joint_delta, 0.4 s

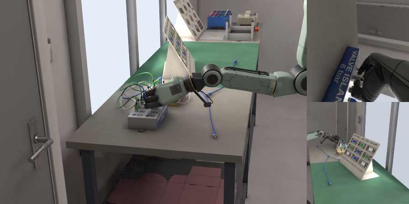R joints -13 -1 102 -5 -32 -65, 675 94 67, 76 -44 -47, 51 86 3, 8, tips 22 37 128, 23 76 131, 8 52 89, -14 48 79. Torso joints 733. Base. Camera 274 1637 673, 23 -91 -35, -97 -23 -4

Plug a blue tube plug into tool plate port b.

R468473589452427558501t500500500i500500499m500500500r500500500 B500500500
